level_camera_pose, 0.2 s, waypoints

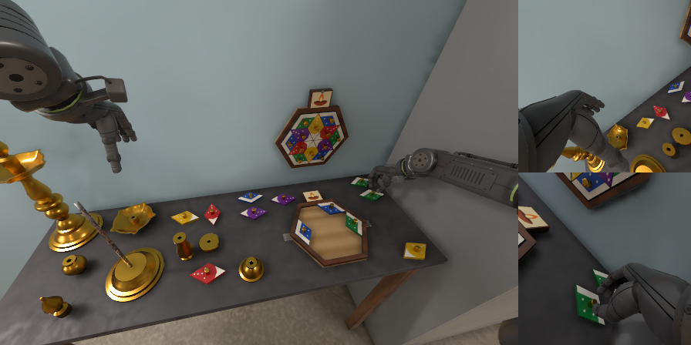R 403 506 516, 0 100 -1, -31 1 95, 16, tips 13 26 104, 20 54 105, 5 55 105, -8 34 55, -18 33 49. L -245 212 312, 0 100 -1, 23 -1 -97, 81, tips 13 10 103, 18 -89 104, 3 -90 105, -11 -90 102, -24 -88 86. Base. Camera 555, 0 65 76, 100 0 0
R601626379500600499469501595016t500500500i500500500m500500500r500500500l500500500 L439553328500600499523499403081t500500500i500500500m500500500r500500500l500500500 B500500500

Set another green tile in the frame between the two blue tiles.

R601632379500600500469501595011t500503500i500497500m500497500r499500500l499500500
